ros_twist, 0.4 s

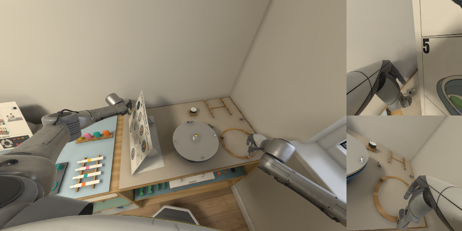R 527 -362 956, 0 0 -100, 100 -9 0, 17, tips 16 28 122, 18 74 123, 7 47 80, -11 43 71. L 766 449 887, 0 3 -100, -100 -5 0, 20, tips 14 -25 134, 16 -76 135, 7 -47 80, -11 -44 71. Base. Camera 133 11 1628, 65 9 -76, 14 -99 0

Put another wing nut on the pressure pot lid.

right_twist: {linear: {x: 0.000, y: 0.000, z: 0.000}, angular: {x: 0.00, y: 0.00, z: 0.00}}
right_gripper: {position: 0.016}
right_thumb: {thumb_x: 0.000, thumb_y: 0.000, thumb_z: 0.000}
right_index: {index_x: 0.000, index_y: 0.000, index_z: 0.000}
right_middle: {middle_x: 0.000, middle_y: 0.000, middle_z: 0.000}
right_ring: {ring_x: 0.000, ring_y: 0.000, ring_z: 0.000}
left_twist: {linear: {x: 0.003, y: -0.001, z: 0.000}, angular: {x: -0.05, y: 0.00, z: 0.04}}
left_gripper: {position: 0.020}
left_thumb: {thumb_x: 0.000, thumb_y: 0.000, thumb_z: 0.000}
left_index: {index_x: 0.000, index_y: 0.000, index_z: 0.000}
left_middle: {middle_x: 0.000, middle_y: 0.000, middle_z: 0.000}
left_ring: {ring_x: 0.000, ring_y: 0.000, ring_z: 0.000}
cmd_vel: {linear: {x: 0.000, y: 0.000}, angular: {z: 0.000}}
